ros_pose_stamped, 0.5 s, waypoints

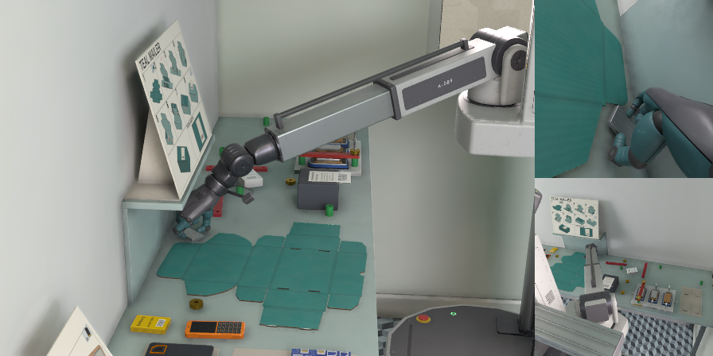R 793 477 2, 26 -22 -94, 63 77 0, 12, tips 17 25 104, 17 72 105, 6 32 76, -8 28 70, -16 30 61. Base. Camera 229 2392 941, 17 -91 -37, -98 -19 0
pose: {position: {x: 0.7930, y: 0.4765, z: 0.0016}, orientation: {x: 0.332, y: 0.927, z: -0.060, w: 0.163}}
gripper: {position: 0.0125}
thumb: {thumb_x: 0.0175, thumb_y: 0.0246, thumb_z: 0.1039}
index: {index_x: 0.0174, index_y: 0.0721, index_z: 0.1049}
middle: {middle_x: 0.0064, middle_y: 0.0321, middle_z: 0.0763}
ring: {ring_x: -0.0078, ring_y: 0.0285, ring_z: 0.0698}
little: {little_x: -0.0164, little_y: 0.0303, little_z: 0.0613}
base: {forward: 0.0000, left: 0.0000, turn_left: 0.000}

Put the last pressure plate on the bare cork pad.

pose: {position: {x: 0.7293, y: 0.4220, z: 0.0483}, orientation: {x: 0.335, y: 0.926, z: -0.060, w: 0.162}}
gripper: {position: 0.0094}
thumb: {thumb_x: 0.0172, thumb_y: 0.0271, thumb_z: 0.1031}
index: {index_x: 0.0179, index_y: 0.0688, index_z: 0.1042}
middle: {middle_x: 0.0064, middle_y: 0.0331, middle_z: 0.0767}
ring: {ring_x: -0.0088, ring_y: 0.0295, ring_z: 0.0684}
little: {little_x: -0.0169, little_y: 0.0311, little_z: 0.0635}
base: {forward: 0.0002, left: -0.0003, turn_left: 0.000}
